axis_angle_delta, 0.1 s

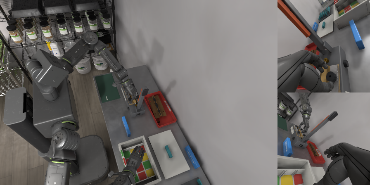R 365 -340 1041, 31 33 -89, 61 65 45, 81, tips 13 -11 103, 18 89 104, 3 89 105, -11 90 102, -24 88 86. L 490 91 952, 0 1 -100, -53 85 1, 31, tips 13 -17 104, 20 -61 105, 5 -61 105, -8 -34 55, -17 -32 50. Base. Camera 233 -575 1978, 26 54 -80, 93 -35 7

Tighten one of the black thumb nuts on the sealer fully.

right position: 0.0 0.0 0.0; thumb: 0.0 0.0 0.0; index: 0.0 0.0 0.0; middle: 0.0 0.0 0.0; ring: 0.0 0.0 0.0; little: 0.0 0.0 0.0
left position: -0.3 -0.1 -1.6; rotation: -0.09 -0.01 1.00 7.5; gripper: 2.5; thumb: 0.0 -0.5 0.0; index: 0.0 0.5 0.0; middle: 0.0 0.5 0.0; ring: 0.0 0.0 0.0; little: 0.0 0.0 0.0
base: 0.0 0.0 0.0
